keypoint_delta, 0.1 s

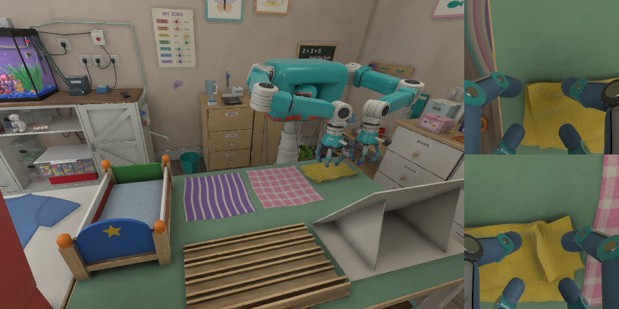R 416 456 754, 2 100 -10, -86 7 51, 47, tips 0 -31 123, 31 0 123, 0 30 123, -30 0 123. L 574 455 782, 2 99 -10, -52 -8 -85, 48, tips 0 31 123, 30 0 123, 0 -30 123, -31 0 123. Base. Camera 546, 1 50 87, 100 -3 0

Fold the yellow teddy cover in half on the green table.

R499502505494501504503499497t500503499i496500500m500496500r504500500 L500500500502501504497500496t500500500i501500500m500500500r500500500
